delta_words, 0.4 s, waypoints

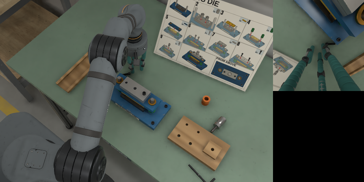R -40 943 634, 1 100 0, -66 0 -75, 31. Camera 970, -4 88 48, 100 4 0

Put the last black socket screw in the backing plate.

R left 16 up 28 ccw 14
